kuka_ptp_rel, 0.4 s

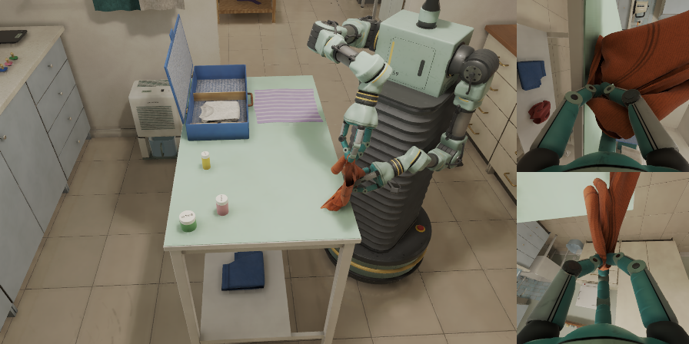R joints 108 -1 -95 68 -121 90 130, 635 98 1109, 44 12 -89, -10 99 9, 1, tips 0 -5 148, 8 7 148, -8 6 149. L joints -3 2 -10 122 -166 57 -9, 507 58 873, 82 -51 -27, 47 31 82, 3, tips 0 3 147, 0 -7 147, -15 11 149. Torso joints 376. Base. Camera 1491 515 1855, -56 -50 -66, -67 75 -1

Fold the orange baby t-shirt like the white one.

R: PTP_REL {A1 0.07, A2 0.01, A3 0.02, A4 0.73, A5 -0.18, A6 0.14, A7 0.68}
R: GRIP(48.8)
L: PTP_REL {A1 -0.49, A2 0.20, A3 0.11, A4 0.51, A5 0.15, A6 -0.01, A7 -0.01}
L: GRIP(56.4)
